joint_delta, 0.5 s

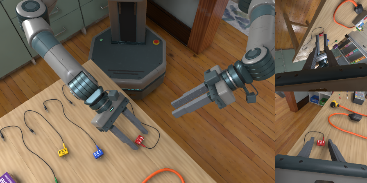R joints 94 10 -98 55 -63 38 -25, 859 110 18, 38 67 -64, 87 -49 0, 54. L joints 105 40 -98 58 142 -67 91, 803 221 144, 24 -75 -62, 93 -2 37, 32. Torso joints 461. Camera 1146 112 812, -51 -2 -86, -5 100 1

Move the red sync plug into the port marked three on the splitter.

R502501509497503512477446 L500500500499500499500500
